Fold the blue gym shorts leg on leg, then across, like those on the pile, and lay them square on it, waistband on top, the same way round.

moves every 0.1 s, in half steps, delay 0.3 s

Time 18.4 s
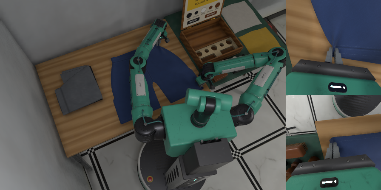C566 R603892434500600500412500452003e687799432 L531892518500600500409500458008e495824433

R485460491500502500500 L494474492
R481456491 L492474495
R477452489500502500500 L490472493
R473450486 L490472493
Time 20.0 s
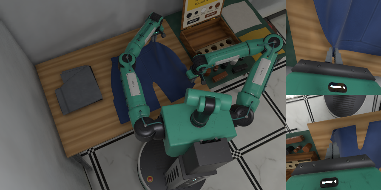C566 R579852424500600501410501457003e667775436 L523873514500600500409500458008e479813431

R471468486 L490486495
R477472485 L490488495
R481478487 L492490495
R488488493
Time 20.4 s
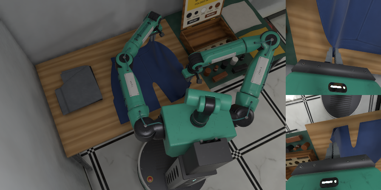C566 R571843420500600500409500458003e659768436 L520869513500600500409500459008e476811430

R496496496
L500498498
hold
hold
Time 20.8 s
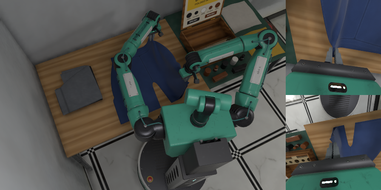C566 R567839418501600500409501458003e655766436 L518867512500600500409500459008e474810429

R500498498
hold
L500498500
hold
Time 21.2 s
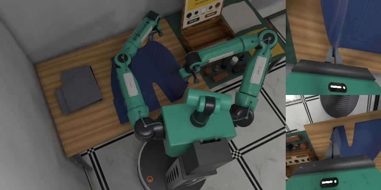C566 R567839418500600500409500458003e655766436 L518867512500600500409500459008e474810429

hold
hold
hold
hold
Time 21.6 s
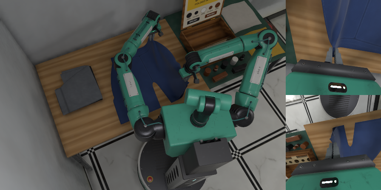C566 R567839418500600500409500458003e655766436 L518867512500600500409500459008e474810430

hold
hold
hold
hold
B499502500
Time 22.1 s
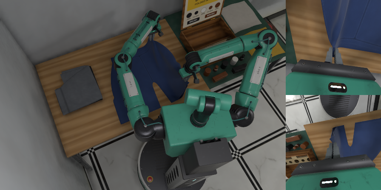C566 R567839418500600500409500458003e655766436 L518867512500600500409500459008e474810429

B497510500
L500496496 B494522500
B490535500
B487546500
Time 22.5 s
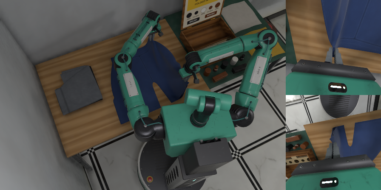C566 R566839418500600500409500458003e655766436 L518867512500600500409500459008e474810429

B485553500
B484557500
B483558500
B484556500
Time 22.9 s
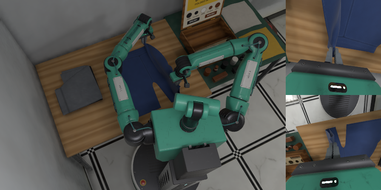C566 R550839411500600500409500458003e641765430 L502867505500600500409500459008e460810423

B486551500
B488543500
B491532501
B494519501
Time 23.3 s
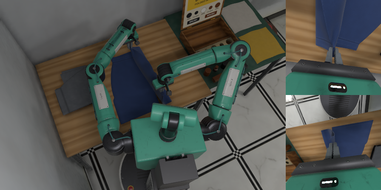C566 R527839400501600500409501458003e618766419 L479867494500600500409500459008e437810412

hold
R508500500500502502500
hold
hold
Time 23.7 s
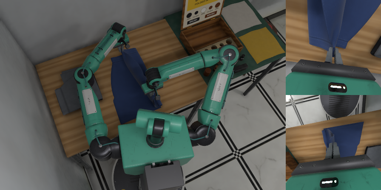C566 R515839395501600500409501458003e604766413 L467867489501600500409501459008e424810406

hold
hold
hold
hold
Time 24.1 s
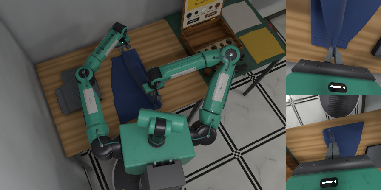C566 R516839395500600500409500459003e605766413 L468867489500600500409500459008e424810406

hold
hold
hold
hold
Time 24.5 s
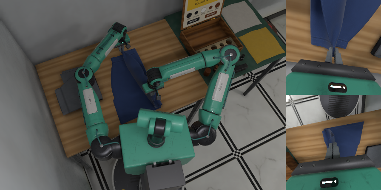C566 R516839395500600500409500459003e604766413 L467867489500600500409500459008e423810406

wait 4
Re501524512
Re501542522
Re501546522
R496504496500500498500 L498500498502500498500
R487510491502500496500 L498500496504500494500
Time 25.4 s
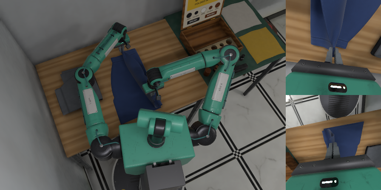C566 R516839395500600500409500459003e605767414 L467867489500600500409500459008e424810406

R477514487503502492500 L494500494503500492500
R473516486503502490500 L492504495505500490500
R471520486503500488500 L494506496505500488500
R469524486503500488500 L494506496505500486500
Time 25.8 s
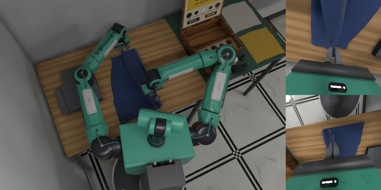C566 R514841394502600501409502459003e602773417 L467868489503600502409503459008e422811405

R467528484505502488500 L494506496507500484500
R465530482505502486500 L494506494509500483500
R463532480505502484500 L492508495509500481500
R463534480505502484500 L492510495509500479500
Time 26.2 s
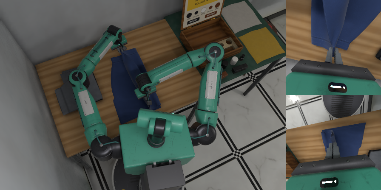C566 R508846391511599503409512460003e588771420 L466869488512599505410514459008e416814403

R463536480505502484500 L492512495509500479500
R463538480505502482500 L492514495509500479500
R463540480505504480500 L492514497511500479500
R463542480505504480500 L492514495511498479500e469528478
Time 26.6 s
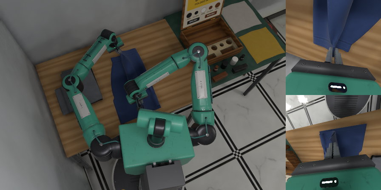C566 R499853387524597507411524462003e569772420 L464872487527596512413529461008e407819399

R465542480507504482500 L494514494509500479500
R467542482507504482500 L494514494509500479500
R471544484505502482500 L494518494511500479500
R473542486505502484500 L494516496511500479500
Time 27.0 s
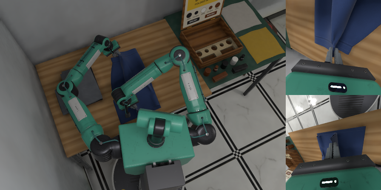C566 R491863384539592509415539466003e548776418 L462876487541589519419545463007e398825393

R475540486505502484500 L494516496509500479500
R477540487505504484500 L496514496509500481500
R479538489505504486500 L496514496507500484500
R481536489505502488500e464570494 L498514496507500484500
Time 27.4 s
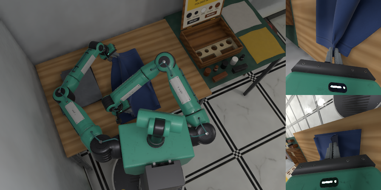C566 R484872380551585512420552469003e531782413 L460880486555580525427560467007e393833388

R485534491503502490500e483604511 L498514496507500486500
R488532493503502490500e495616514 L498514498505498488500
R490526495503500492500e497610508 L498510498505498490500
R492522493504500494500e498598500 L498508496505500492500
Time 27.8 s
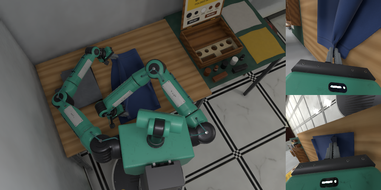C566 R479881378561578513426562473003e519793409 L459884485564571529435571471005e390840383

R496514494502500494500e500566498 L500504496504500494490
Re500528498
R502500498500500500500
L502496500
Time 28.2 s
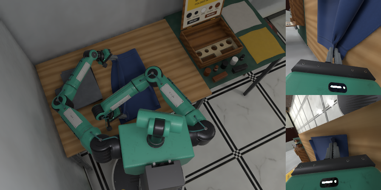C566 R476887377565574514430566475003e519816411 L458886485569565531441576473004e389845380

hold
hold
hold
hold
hold
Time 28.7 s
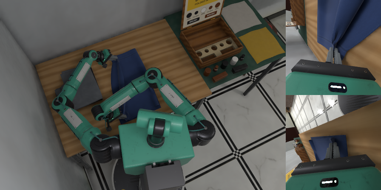C566 R476887377566574514430567475003e519820411 L458887485570564532441577473004e389846380

R502498498500500502510 L502496498500500502510
R502498498500500504512e498488500 L502496498498500502500
R502498496500500504500 L502496498498500504500
R502496496500498504508 L502498498498500504508
R500496496500498506500e502490502 L500496496498500504500
R500498496500500506503e502484502 L498498496498500506503
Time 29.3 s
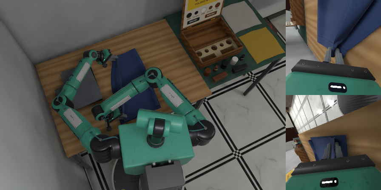C566 R476887377565575514429566475015e519819411 L458886485569565531441576473014e389846380

R496498494499500510500e504486504 L496498494497500510500
R491500491495498516500 L492498493493500512500e501478510
R483498491495498520500 L483496491493500516500
R479498487495500520503 L477496487493502518503
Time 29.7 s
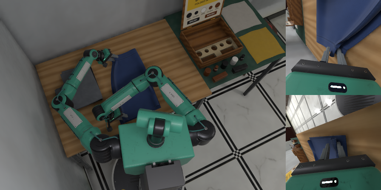C566 R476887376562577515427563474026e519816411 L458886485567568531438573472025e388844381

R475500486493500522500 L475500484491500519500
R473498488493498522500 L473496486491500519500
R477496489495498522500 L477496487491500519500
R483494491495500522504 L483494489491500519504
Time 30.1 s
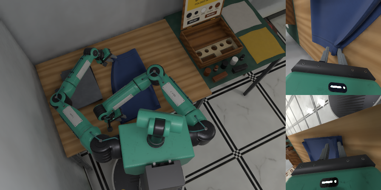C566 R472887374551585512419552472029e521815413 L454886483559577527430564469028e387838382

R492490495495500522500 L489492491491500521500
R496484498495498520503 L494484494489500523503
R496476502495498520500 L496476494490500525500
R498468502495500520500 L496466496490500525500
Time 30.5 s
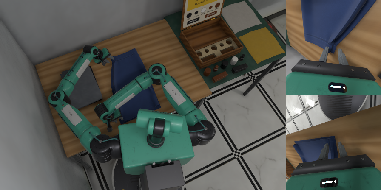C566 R467886372536593509412537469033e524815415 L449886480547585521422552465032e387833383

R500460504495500518500 L496460496489500523500
R502456506495500518505 L496458494491500521505e521458523
R502454506497500518500 L498456494491502521500
R504456506497500516500 L498458494491502519500
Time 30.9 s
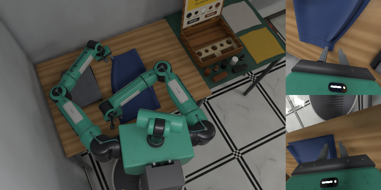C566 R465882373521598506408521467036e531814419 L447881480532594515415535461035e390826387

R504472504 L500474496495500510500
L500490498
hold
hold
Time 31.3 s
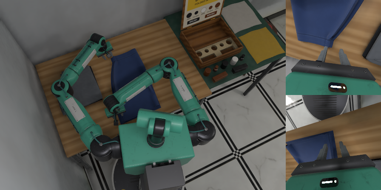C566 R466872374508600503406508467041e539811422 L446872479517598508410519460040e394817391

hold
hold
L504498498
R504500498 L504498498
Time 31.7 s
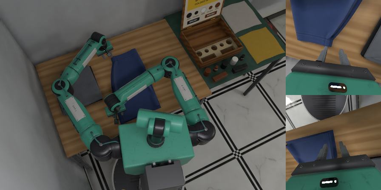C566 R466871375507600502406507467041e540810423 L445871479516598507410518460040e394817392

hold
hold
hold
B501496505
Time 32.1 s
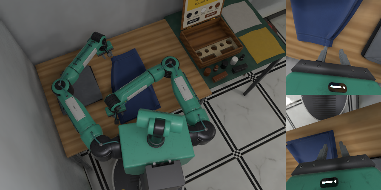C566 R466871374507600502406507467041e540810423 L446871479516598507410518460040e395817392

B504486519
B509474536
B512466547
L506498502 B511466547
B508474535
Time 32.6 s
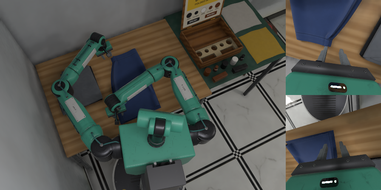C566 R466871374507600503407508464041e539810424 L443871478516598508411518457040e395817390

B504487517
hold
hold
hold
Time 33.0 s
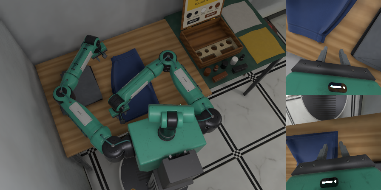C566 R471871375506600503412507453041e536810433 L435871475515598509417517446040e397817380

hold
hold
hold
hold
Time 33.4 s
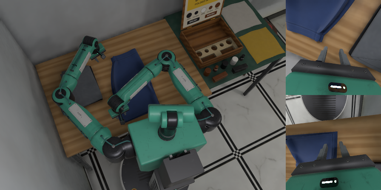C566 R470871374507600503413507452041e536810433 L433871474515598510418518446040e397817380

R509496521500508502500 L504498500500508502500
R517492543498516502500 L510498501500516502500
R519490555498518502500 L512498505502520502500
R520492557498518502503 L512498503502522502503
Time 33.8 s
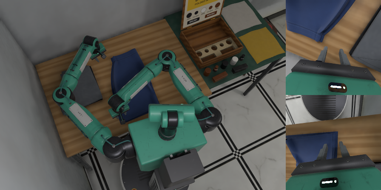C566 R471871374506600503412507452041e536810433 L434871474515598510418518446040e397817380

R518492559498520502500 L510496501500522502500
R520492563498522502500 L510496503500522504500
R520492567498524502500 L512498505502524504500
R520492569498524502500 L514498505502526502500
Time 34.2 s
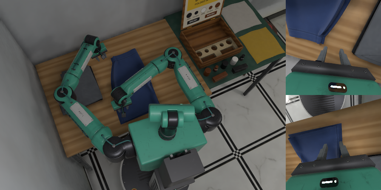C566 R474870385505600501407505464042e546810439 L436871475515599508411517458043e399817381

R520494569498524504500 L512498503502528502500
R520494571498526504500 L512498503502528504503
R519494573498528502503 L514498505502528504500
R519494575498528502500 L514496507500530504500e523496517
